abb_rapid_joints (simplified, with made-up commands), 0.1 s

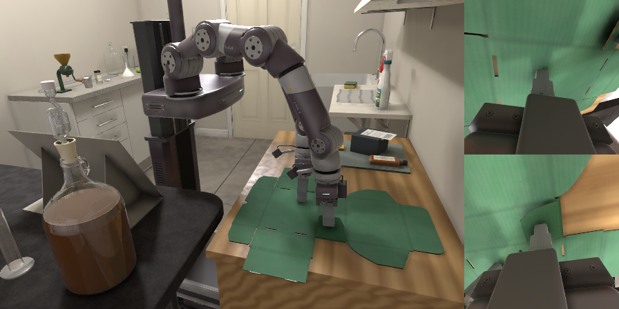R joints 18 68 16 64 4 26 -24, 540 -339 33, 10 0 -100, 5 -100 0, 0. L joints -40 78 13 52 39 26 9, 448 -219 16, 2 -38 -93, 4 -93 38, 0. Torso joints 783. Base. Camera 578 -1034 519, -37 84 -40, 92 38 -5
T_ROB_R: MoveAbsJ [18.1,67.7,16.5,64.1,4.0,26.4,-24.4], v10, fine, tool0;
T_ROB_R: g_MoveTo 0.0;
T_ROB_L: MoveAbsJ [-40.2,78.0,13.2,52.5,39.0,26.0,9.1], v10, fine, tool0;
T_ROB_L: g_MoveTo 0.0;
Set_torso [782.6];
Set_base [0.0,0.0,0.0];

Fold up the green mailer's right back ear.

T_ROB_R: MoveAbsJ [17.7,69.8,16.4,62.6,4.2,25.9,-24.4], v100, fine, tool0;
T_ROB_L: MoveAbsJ [-40.2,79.1,12.9,51.7,38.7,26.0,9.4], v50, fine, tool0;
T_ROB_L: g_MoveTo 0.1;
